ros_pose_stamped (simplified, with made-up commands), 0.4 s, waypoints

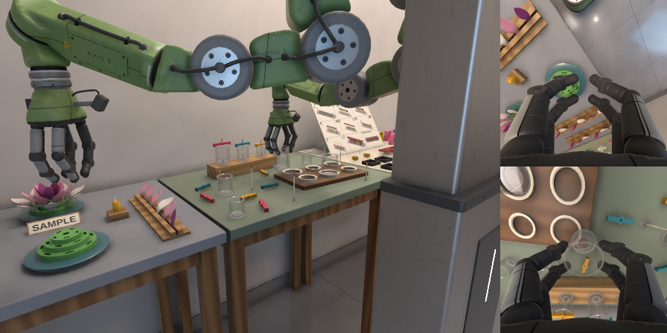R 535 -169 915, 1 1 -100, -5 100 1, 43, tips 19 -29 146, 18 30 146, -18 30 146, -18 -29 146. L 319 514 1006, 0 0 -100, -80 60 0, 16, tips 18 16 146, 18 -16 146, -18 -16 146, -18 16 146. Base. Camera -314 540 1149, 80 -54 -26, -56 -82 -4
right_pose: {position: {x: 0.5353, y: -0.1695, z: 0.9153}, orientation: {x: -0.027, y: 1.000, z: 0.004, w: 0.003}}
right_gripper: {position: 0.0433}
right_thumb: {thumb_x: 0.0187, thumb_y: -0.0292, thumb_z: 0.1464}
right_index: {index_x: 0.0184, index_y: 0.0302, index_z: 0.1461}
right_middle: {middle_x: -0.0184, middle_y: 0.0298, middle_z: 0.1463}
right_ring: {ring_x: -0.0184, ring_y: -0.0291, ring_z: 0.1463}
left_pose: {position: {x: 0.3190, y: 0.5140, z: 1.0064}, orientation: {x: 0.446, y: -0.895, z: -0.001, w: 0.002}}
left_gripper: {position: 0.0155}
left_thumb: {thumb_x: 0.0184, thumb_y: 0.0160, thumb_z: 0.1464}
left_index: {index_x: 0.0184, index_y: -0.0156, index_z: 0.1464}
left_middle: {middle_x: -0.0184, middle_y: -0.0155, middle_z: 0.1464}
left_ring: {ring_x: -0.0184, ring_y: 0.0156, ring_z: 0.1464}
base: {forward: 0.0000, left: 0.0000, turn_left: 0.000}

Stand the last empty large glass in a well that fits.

right_pose: {position: {x: 0.5200, y: -0.2093, z: 0.9058}, orientation: {x: 0.015, y: 1.000, z: 0.003, w: 0.000}}
right_gripper: {position: 0.0284}
right_thumb: {thumb_x: 0.0184, thumb_y: -0.0179, thumb_z: 0.1437}
right_index: {index_x: 0.0184, index_y: 0.0139, index_z: 0.1423}
right_middle: {middle_x: -0.0184, middle_y: 0.0135, middle_z: 0.1425}
right_ring: {ring_x: -0.0184, ring_y: -0.0130, ring_z: 0.1424}
left_pose: {position: {x: 0.3188, y: 0.5138, z: 1.0066}, orientation: {x: 0.446, y: -0.895, z: -0.001, w: 0.002}}
left_gripper: {position: 0.0158}
left_index: {index_x: 0.0184, index_y: -0.0164, index_z: 0.1461}
left_middle: {middle_x: -0.0184, middle_y: -0.0164, middle_z: 0.1461}
left_ring: {ring_x: -0.0184, ring_y: 0.0164, ring_z: 0.1461}
base: {forward: 0.0001, left: 0.0001, turn_left: 0.000}
